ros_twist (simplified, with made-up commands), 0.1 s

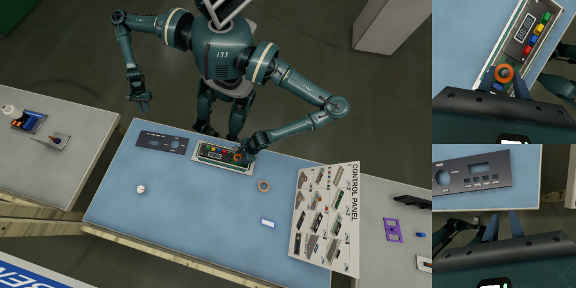R 367 -294 925, 31 14 -94, 44 -90 0, 24. L 341 286 909, 22 -31 -92, -84 -54 -1, 38. Base. Camera 679 382 1873, -33 -22 -92, -51 86 -2

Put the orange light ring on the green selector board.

right_twist: {linear: {x: 0.000, y: 0.000, z: 0.000}, angular: {x: 0.00, y: 0.00, z: 0.00}}
right_gripper: {position: 0.024}
left_twist: {linear: {x: -0.027, y: -0.003, z: -0.043}, angular: {x: 0.00, y: 0.00, z: 0.00}}
left_gripper: {position: 0.031}
cmd_vel: {linear: {x: 0.000, y: 0.000}, angular: {z: 0.00}}
